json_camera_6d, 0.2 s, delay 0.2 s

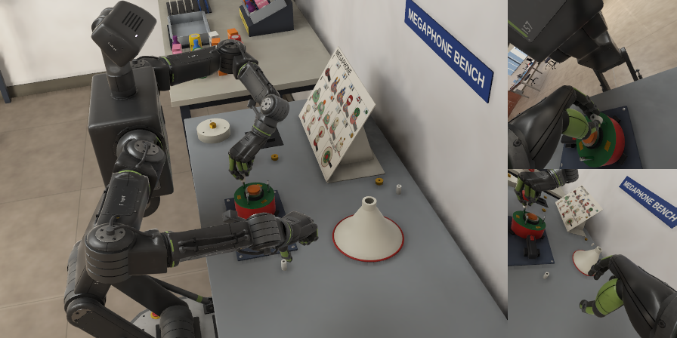R 98 179 1371, 20 67 72, 54 -69 49, 51, tips 15 13 125, 24 80 126, 6 79 125, -10 40 66, -22 39 59. L -33 13 1741, 3 83 56, 87 -30 40, 6, tips 15 -36 124, 24 -57 126, 6 -57 125, -10 -42 56, -22 -42 51. Base. Camera 1163, -8 -80 -59
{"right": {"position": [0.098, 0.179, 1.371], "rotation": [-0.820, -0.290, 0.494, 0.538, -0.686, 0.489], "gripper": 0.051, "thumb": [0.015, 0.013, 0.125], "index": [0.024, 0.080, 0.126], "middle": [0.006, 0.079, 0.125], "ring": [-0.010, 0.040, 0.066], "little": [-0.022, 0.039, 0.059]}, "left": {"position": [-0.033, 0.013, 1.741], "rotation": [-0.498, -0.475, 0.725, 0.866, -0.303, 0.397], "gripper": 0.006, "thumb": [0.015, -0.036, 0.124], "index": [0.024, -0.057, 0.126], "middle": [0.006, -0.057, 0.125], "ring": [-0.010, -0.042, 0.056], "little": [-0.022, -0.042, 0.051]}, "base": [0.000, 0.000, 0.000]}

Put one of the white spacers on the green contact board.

{"right": {"position": [0.098, 0.179, 1.371], "rotation": [-0.819, -0.289, 0.495, 0.538, -0.686, 0.490], "gripper": 0.051, "thumb": [0.015, 0.014, 0.125], "index": [0.024, 0.079, 0.126], "middle": [0.006, 0.079, 0.125], "ring": [-0.010, 0.040, 0.066], "little": [-0.021, 0.039, 0.059]}, "left": {"position": [-0.032, 0.022, 1.747], "rotation": [-0.498, -0.476, 0.725, 0.866, -0.304, 0.396], "gripper": 0.000, "thumb": [0.017, -0.047, 0.120], "index": [0.022, -0.051, 0.123], "middle": [0.006, -0.051, 0.123], "ring": [-0.010, -0.042, 0.057], "little": [-0.022, -0.042, 0.051]}, "base": [0.000, 0.000, 0.000]}
